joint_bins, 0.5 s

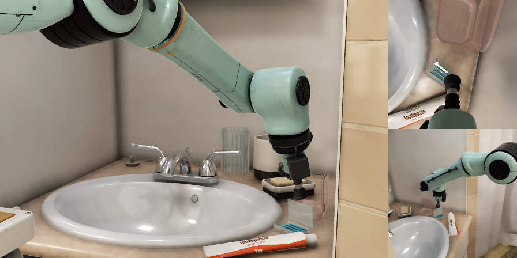R joints -77 81 -9 37 4 47 143, 567 694 63, 16 22 -96, 91 34 23, 40. Camera 654 -124 324, -33 93 -17, 94 33 -1

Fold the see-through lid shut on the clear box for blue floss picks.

130 135 131 120 127 134 128 255
